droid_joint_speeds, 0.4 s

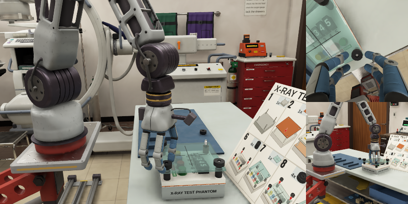R joints 35 16 134 0 29 84, 585 -215 100, 0 0 -100, -49 -87 0, 38, tips 18 -27 146, 18 27 146, -18 26 146, -18 -26 147. Torso joints 425. Base. Camera 540 -774 405, 5 96 -26, 100 -6 -3

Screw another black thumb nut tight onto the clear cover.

[0.08, 0.04, -0.06, 0.00, 0.02, -2.31, 0.70, 0.000, 0.000, 0.000, 0.000, 0.000, 0.000, 0.000, 0.000, 0.000, 0.000, 0.000, 0.000, 0.000, 0.000, 0.000, 0.000]
